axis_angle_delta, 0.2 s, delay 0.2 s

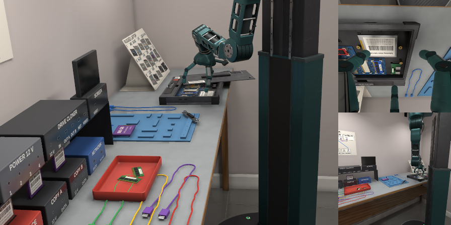R 10 -401 84, 18 -16 -97, 95 28 13, 124, tips 0 -70 153, 61 35 153, -61 35 153. Base. Camera 1215 1138 602, -53 -79 -31, -82 57 -6

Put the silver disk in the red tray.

position: -3.4 -2.6 -1.2; rotation: -0.54 0.62 -0.57 0.8; gripper: 12.4; thumb: 0.0 -0.1 0.0; index: 0.1 0.0 0.0; middle: 0.0 0.0 0.0
base: 0.0 0.0 0.0
